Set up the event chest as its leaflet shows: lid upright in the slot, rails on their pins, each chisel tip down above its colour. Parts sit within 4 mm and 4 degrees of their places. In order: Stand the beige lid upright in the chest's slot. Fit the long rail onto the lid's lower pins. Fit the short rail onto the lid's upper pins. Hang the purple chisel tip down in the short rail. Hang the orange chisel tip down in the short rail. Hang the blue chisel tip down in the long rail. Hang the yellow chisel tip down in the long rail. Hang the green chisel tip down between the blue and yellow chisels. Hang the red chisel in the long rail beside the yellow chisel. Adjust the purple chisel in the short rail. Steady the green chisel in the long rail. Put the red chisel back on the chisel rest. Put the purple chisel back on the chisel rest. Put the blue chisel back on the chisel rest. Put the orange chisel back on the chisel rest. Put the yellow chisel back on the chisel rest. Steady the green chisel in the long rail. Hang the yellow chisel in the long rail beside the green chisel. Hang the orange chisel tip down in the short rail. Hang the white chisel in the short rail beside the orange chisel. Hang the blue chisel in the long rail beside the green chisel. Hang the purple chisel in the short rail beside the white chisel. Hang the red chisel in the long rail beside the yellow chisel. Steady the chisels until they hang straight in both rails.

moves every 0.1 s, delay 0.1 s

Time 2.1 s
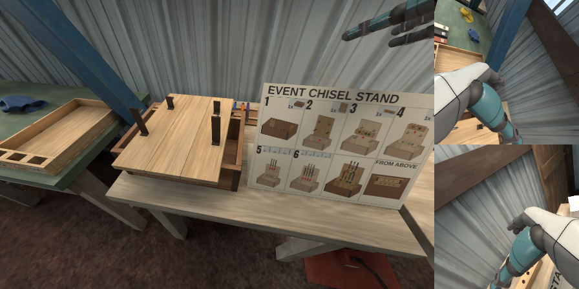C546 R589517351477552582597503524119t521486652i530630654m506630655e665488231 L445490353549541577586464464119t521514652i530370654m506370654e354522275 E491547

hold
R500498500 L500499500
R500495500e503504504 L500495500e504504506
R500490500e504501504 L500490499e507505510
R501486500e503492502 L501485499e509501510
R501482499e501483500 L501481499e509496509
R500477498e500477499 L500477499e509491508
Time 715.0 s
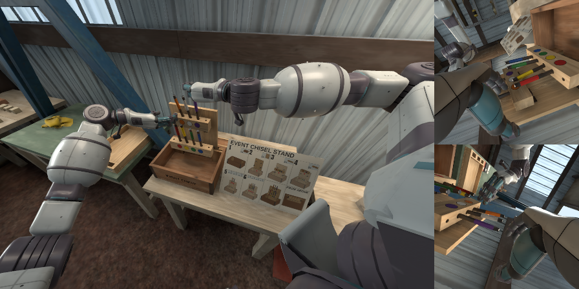C543 R488562401495521598400498495078t521508653i530606654m506608654e630539341 L438598405545525586411503546088t522495653i530386655m506387654e390613267 E468544

R486500501498505503500t500504500i500496500m500495500 L514499492499498497500t500496500i500505500m500505500
R485501501498506503500t500504500i500496500m500495500 L517500491499498497500t500496500i500504500m500505500e500510490
R484500501498507503500t500504500i500496500m500495500e473494520 L518501491498498497500t500496500i500504500m500505500
R482500500497507504500t500504500i500496500m500495500e472493520 L518499490498498497500t500496500i500504500m500505500
R482500501497507504500t500504500i500496500m500495500 L519501490498497497500t500496500i500504500m500505500
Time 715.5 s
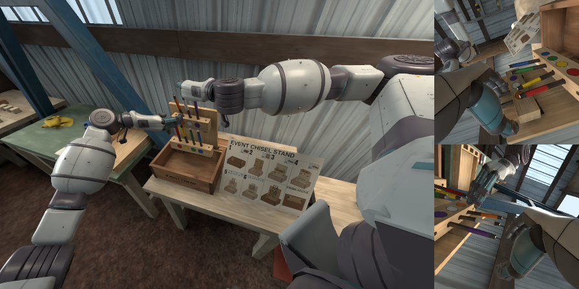C543 R481562401503525597400493505065t521514653i530599654m506600655e620537349 L446597400543525587410508543075t522489653i530393655m506395655e391617263 E468544

R482500501497507504500t500504500i500497500m500496500 L520501489499497497500t500496500i500504500m500505500
R482500501498507503500t500504500i500496500m500496500 L521500489499498497500t500496500i500506500m500505500
R481500500497507503500t500504500i500496500m500497500 L520500489499498496500t500496500m500505500
R481501500497508504500t500504500i500496500m500496500 L520500490498498496500t500495500i500505500m500505500
R482501501497508504500t500504500i500496500m500496500 L520501490498497496500i500505500m500505500
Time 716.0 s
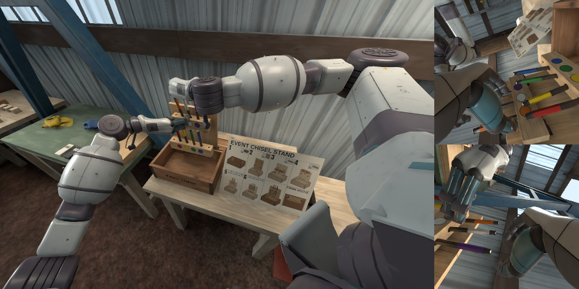C543 R472562402513531594402487518053t522520653i530593655m506594655e604535359 L456597395540525588408514538061t522483653i530401655m506403655e393623258 E468544

R483500502498507504500t500504500i500496500m500496500 L519500490499498497500t500495500i500505500m500505500
R484500501498506503500t500504500i500496500m500497500e471496510 L518500490499498497500i500505500m500505500
R484500500498506503500t500504500i500496500m500496500e472496510 L518500491499498497500t500495500i500505500m500505500
R485500501498506503500t500504500i500497500e474497509 L517500491499498497500i500506500m500505500
R486502501498505503500t500505500i500496500m500496500 L515502492498498498500t500495500i500506500m500505500
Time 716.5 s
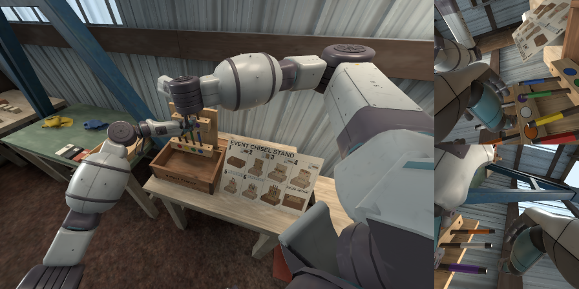C543 R464563403522536591406482530041t522526653i530587654m506587654e589534366 L465597390538525589408520533046t522476653i530409655m506411655e396628254 E468544

R488500501498505502500t500505500m500496500 L512500494499498498500i500506500m500505500
R490499500498504502500t500505500i500496500m500496500 L511499495t500495500i500506500m500505500
R492501500499503502500t500505500i500496500m500496500 L510501495499499498500t500496500i500506500m500505500
R495500500499502501500t500505500i500496500m500496500 L507500496t500496500i500506500m500505500
R496501500500502501500t500501500i500499500m500499500 L505501497t500495500
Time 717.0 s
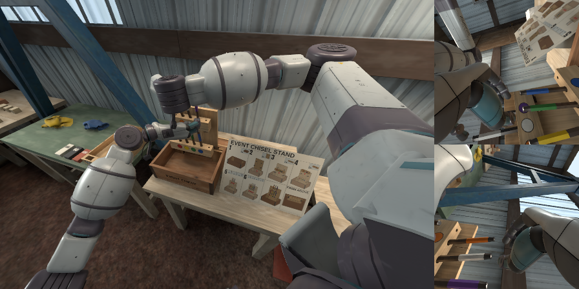C543 R459563403527539588410479538028t522533653i530581655m506581655e579534368 L471598387536526590408523530031t522470653i530419655m506419655e397631251 E468544

R498502501t500503499i500498499m500499499 L502502499t500495500
R499505501500500500500t499501500i500499500m500499500 L501504500t499495500
R500505501t500502500 L500506500t500496499i500502499m500501499e499500498
R501506500t500502500 L501507500t500494498i500505498m500502499
R501505500t500501500 L500506500t500499500i500499500m499500500
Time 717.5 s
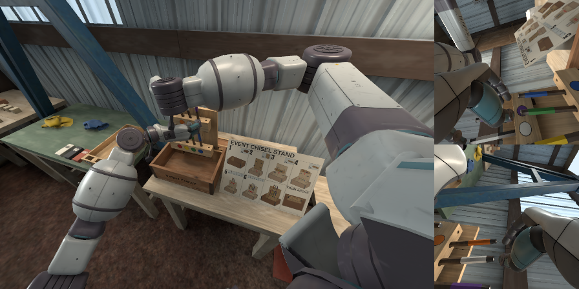C543 R458565403528540587410479538023t522536653i530579654m506579654e577535369 L472600387536526590408523530020t522463653i530423654m506422654e398631250 E468544

R500504500 Lm500499501
hold
hold
hold
R500501500499500497500 L500502500501500504500
R500502500498500494500 L501504500503500507500
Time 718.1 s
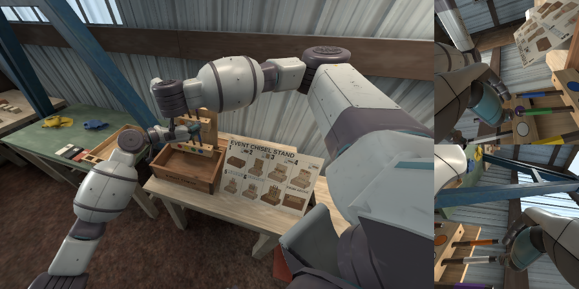C543 R458566403528540587410479538022t522537653i530579655m506579654e577536369 L472601387536526590408524530021t521463653i530421655m506421655e398632250 E468544

R500502500498500495500 L501504500502500506500
L500504499
R500501500 L500503500
hold
hold
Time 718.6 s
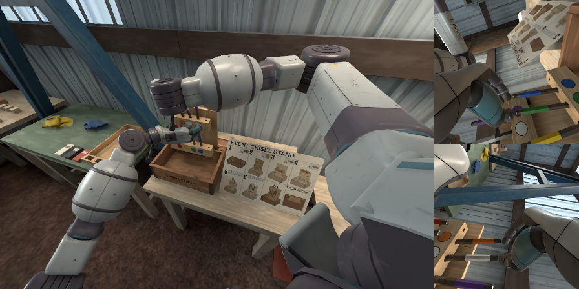C543 R458567403530540587409485539022t522537653i530579655m506579654e577535369 L472603387534527590406516531021t521463653i530421655m506421655e396631250 E468544

hold
R500501500 L500501500
R500502500 L500502500
hold
hold
hold
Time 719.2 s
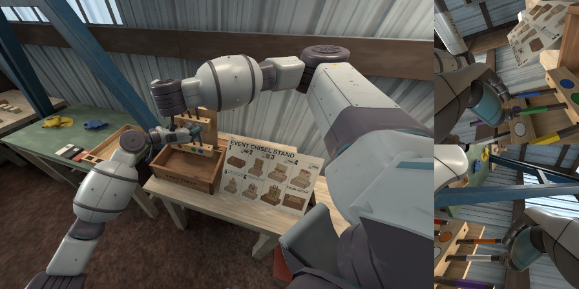C543 R458568403530540587409485539022t521537653i530579655m506579654e576535369 L472603387534527590406516531021t521463653i530421655m506421655e397631250 E468544

hold
hold
hold
hold
hold
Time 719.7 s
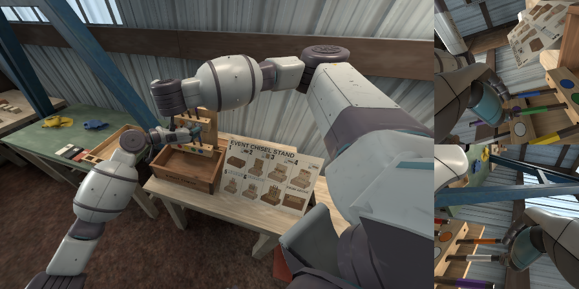C543 R458568403530540587409485539022t521537653i530579655m506579654e576535369 L472603387534527590406516531021t521463653i530421655m506421655e397631250 E468544

hold
hold
R500501500 L500501500
hold
hold
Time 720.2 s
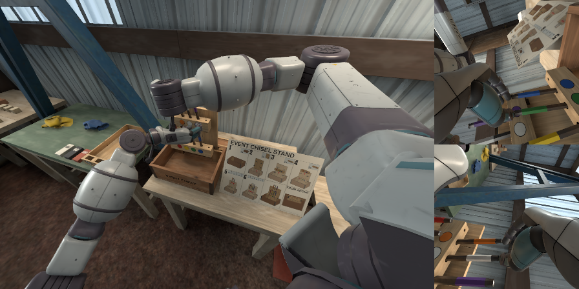C543 R458568403530540587409485539022t521537653i530579655m506579654e576535369 L472603387534527590406516531021t521463653i530421655m506421655e397631250 E468544

hold
hold
hold
hold
hold
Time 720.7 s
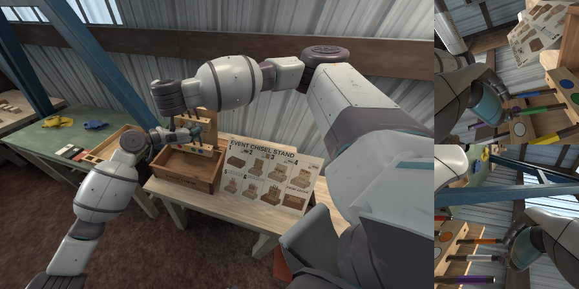C543 R458568403530540587409485539022t521537653i530579655m506579654e576535369 L472603387534527590406516531021t521463653i530421655m506421655e397631250 E468544

hold
R500500500
hold
hold
hold
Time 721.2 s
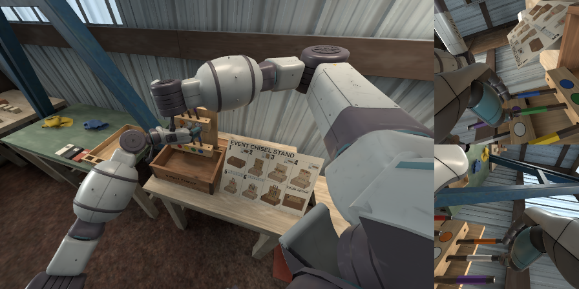C543 R458568403530540587409485539022t521537653i530579655m506579654e576535369 L472603387534527590406516531021t521463653i530421655m506421655e397631250 E468544

Rt501500500 L500501500
hold
hold
hold
hold
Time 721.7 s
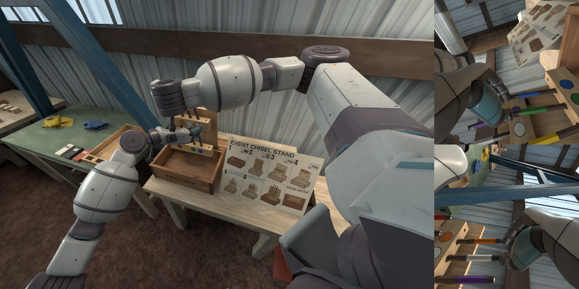C543 R458568403530540587409485539022t521537653i530579655m506579654e576535369 L472604387534527590406516531021t521463653i530421655m506421655e397631250 E468544

hold
hold
hold
hold
Lt501500501
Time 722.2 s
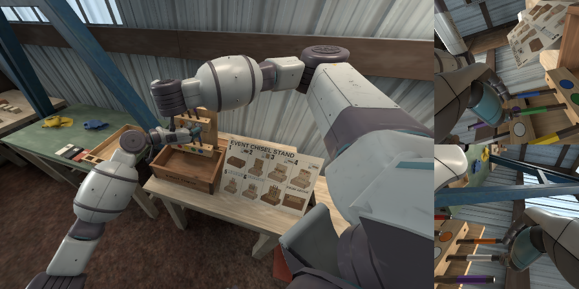C543 R458568403530540587409485539022t521537653i530579655m506579654e576535369 L472604387534527590406516531021t521463653i530421655m506421655e397631250 E468544

R500501500
hold
hold
hold
Ri500499500 Lt502500500
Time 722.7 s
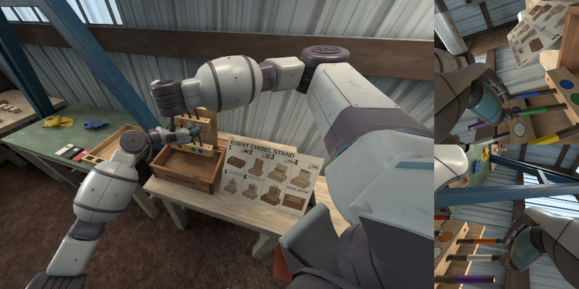C543 R458568403530540587409485539022t521537653i530579655m506579654e576535369 L472604387534527590406516531021t521463654i530421655m506421655e397631250 E468544

hold
Lt502500499
hold
hold
Li501500501
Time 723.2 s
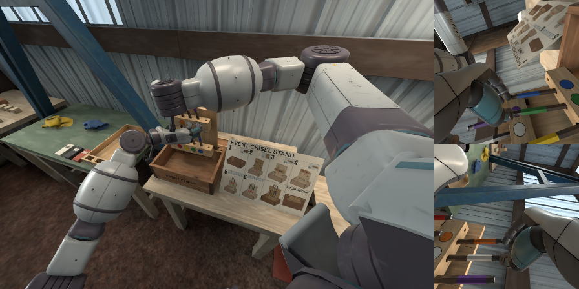C543 R458568403530540587409485539022t521537653i530579655m506579654e576535369 L472604387534527590406516531021t521463653i530421655m506421655e397631250 E468544

hold
hold
hold
Lt501500500
Li500500499
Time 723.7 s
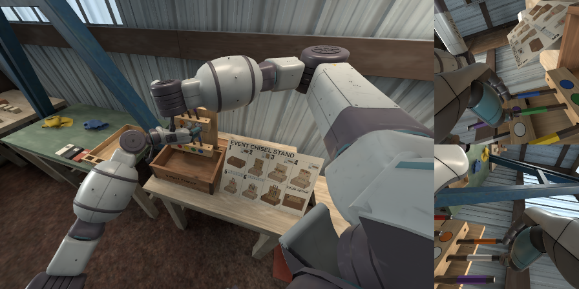C543 R458568403530540587409485539022t521537653i530579655m506579654e576535369 L472603387534527590406516531021t522463653i530421655m506421655e397631250 E468544

Ri501500500
hold
Li499500500
hold
Lt500500501
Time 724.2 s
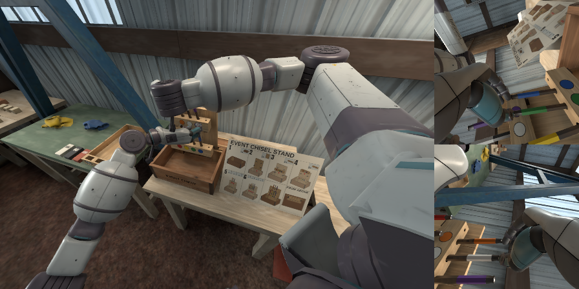C543 R458568403530540587409485539022t521537653i530579655m506579654e576535369 L472604387534527590406516531021t522463653i530421655m506421655e397631250 E468544

Ri499500500
hold
R500502501 L500501501t501501500
R507501505500502500500e504497499 L502501508500499500500i501500500
R518499510500504501500e512497496 L506500517500497499500
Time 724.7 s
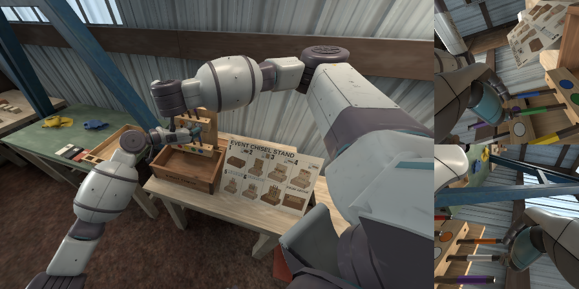C543 R458568403530540587409485539022t521537653i529579655m506579654e576536369 L472604387534527590406516531021t521463654i529421655m506421655e397631250 E468544

R520499512500505501500t502499501 L507500519
R515500509i501499500 L506501514
R507501505 L502502507500499500500
R501501501 L499501503
R496501499 L498501498
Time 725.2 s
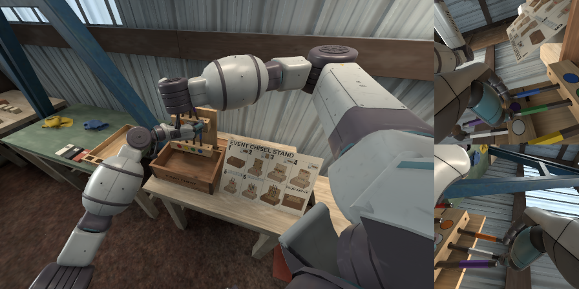C543 R465568407534540585411484543022t521537654i530579655m506579654e581535368 L474603393532526591405517528021t521463653i530421655m506421655e399630254 E468544

R492501497 L497501494t502500500
R492501497t502500500 L497502493
R493501497 L497501495
hold
R499499500t501499499i500501499 L499499500
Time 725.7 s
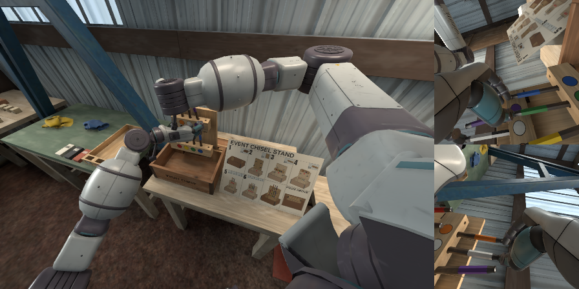C543 R462568405534540585411484543022t521537654i530579655m506579654e578535369 L473603391531526591405517528021t521463653i530421655m506421655e399631252 E468544

R500496501 L500496500
R500493501i500501500 L500493500
R500494500 L500494500
R500497499t499501501i500500501 Lt499500500
hold
